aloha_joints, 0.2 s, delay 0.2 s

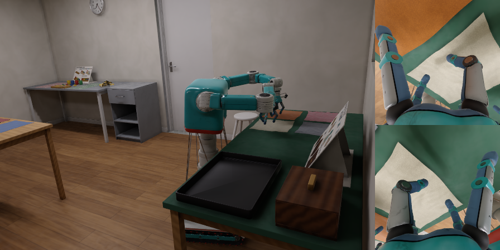R joints 89 28 -67 99 -93 96 105, 412 -21 72, 1 -1 -100, -96 29 -1, 52, tips 0 -33 123, 93 0 112, 0 33 123, -93 0 112. L joints 85 56 -72 102 -87 88 50, 476 203 66, 0 0 -100, 97 -23 0, 51, tips 0 32 123, 94 0 111, 0 -33 123, -96 0 108. Torso joints 320. Base. Camera 294 -1872 635, -21 93 -29, 98 20 -8
[1.488, 0.981, -1.259, 1.781, -1.516, 1.533, 0.871, 0.41, 0.000, 0.032, 0.123, 0.094, 0.000, 0.111, 0.000, -0.033, 0.123, -0.096, 0.000, 0.108, 1.547, 0.483, -1.167, 1.724, -1.616, 1.674, 1.835, 0.41, 0.000, -0.033, 0.123, 0.093, 0.000, 0.112, 0.000, 0.033, 0.123, -0.093, 0.000, 0.112, 0.320, 0.000, 0.000, 0.000]

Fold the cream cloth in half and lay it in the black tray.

[1.481, 0.975, -1.263, 1.769, -1.523, 1.527, 0.871, 0.41, 0.000, 0.033, 0.123, 0.097, 0.000, 0.108, 0.000, -0.033, 0.123, -0.096, 0.000, 0.109, 1.548, 0.434, -1.187, 1.665, -1.638, 1.654, 1.760, 0.41, 0.000, -0.033, 0.122, 0.096, 0.000, 0.108, 0.000, 0.033, 0.123, -0.094, 0.000, 0.110, 0.320, 0.000, 0.000, 0.000]
